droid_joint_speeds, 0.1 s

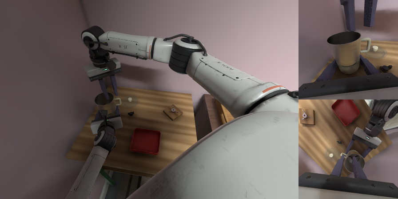R joints 85 19 -81 60 -97 94 -137, 589 -146 151, 0 0 -100, 4 100 0, 33. L joints 25 -7 -50 69 148 37 53, 618 -112 25, 86 -31 -40, -33 -94 0, 85. Torso joints 390. Base. Head -35 46. Camera 135 -47 560, 57 -40 -72, -58 -82 0

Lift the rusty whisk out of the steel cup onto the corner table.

[0.09, -0.78, -0.05, -1.21, -0.03, -0.10, -0.84, 0.74, 0.00, 0.01, 0.00, 0.01, 0.00, 0.00, 0.00, 0.41, 0.000, 0.000, 0.000, 0.00, 0.00, 0.00]
